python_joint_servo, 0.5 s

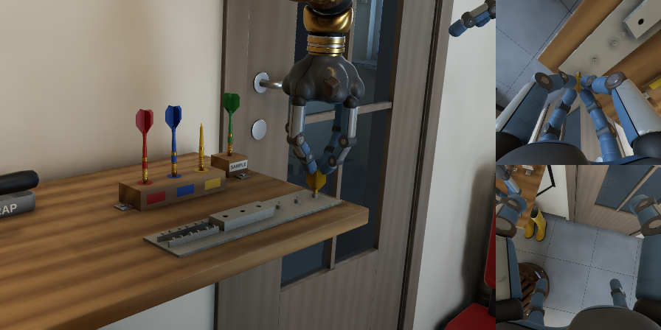R joints 39 -8 -13 117 30 -85 78, 591 -310 250, 56 31 -77, -5 -91 -41, 195, tips 0 -110 179, 109 0 179, 0 109 179, -109 0 179. L joints 11 28 -55 67 23 -84 -32, 645 14 69, 0 0 -100, -35 94 0, 15, tips 0 17 178, 18 0 179, 0 -17 179, -17 0 179. Torso joints 741. Base. Camera -262 566 363, 87 -41 -28, -41 -91 4
right.servo_j([0.677, -0.142, -0.231, 2.049, 0.521, -1.482, 1.365])
right.gripper.move(0.195)
right.move_thumb(0.000, -0.110, 0.179)
right.move_index(0.109, 0.000, 0.179)
right.move_middle(0.000, 0.109, 0.179)
right.move_ring(-0.109, 0.000, 0.179)
left.servo_j([0.198, 0.486, -0.966, 1.164, 0.398, -1.465, -0.553])
left.gripper.move(0.015)
left.move_thumb(0.000, 0.017, 0.178)
left.move_index(0.018, 0.000, 0.179)
left.move_middle(0.000, -0.017, 0.179)
left.move_ring(-0.017, 0.000, 0.179)
torso.move(0.741)
base.move(0.000, 0.000, 0.000)

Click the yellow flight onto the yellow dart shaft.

left.servo_j([0.183, 0.489, -0.962, 1.120, 0.401, -1.426, -0.559])
left.move_thumb(0.000, 0.018, 0.179)
left.move_middle(0.000, -0.018, 0.179)
left.move_ring(-0.018, 0.000, 0.179)
